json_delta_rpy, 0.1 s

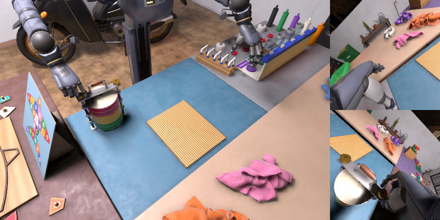R 388 -534 229, -1 0 -100, 99 15 -1, 16, tips 4 25 124, 27 68 125, 7 45 69, -10 42 62, -22 41 55. L 630 126 293, 0 0 -100, -100 0 0, 96, tips 15 12 123, 21 -106 124, 4 -106 125, -13 -107 122, -28 -104 102. Base. Camera 1056 -576 818, -53 37 -76, 56 83 1

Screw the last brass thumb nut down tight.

{"right": {"grip": 0.04, "thumb": {"thumb_x": 2.7, "thumb_y": 3.2, "thumb_z": -0.4}, "index": {"index_x": -2.2, "index_y": -2.9, "index_z": -0.9}}}
